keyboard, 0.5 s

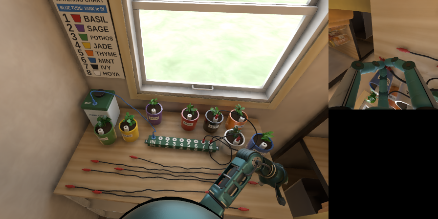R 455 706 236, 46 87 17, -78 31 54, 2, tips 0 -5 146, 11 6 150, -9 5 150. Base. Head 6 48. Camera 818, 0 75 66, 100 0 0

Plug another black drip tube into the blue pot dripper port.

> d21 r37 w4 i21 e10 j23 z21
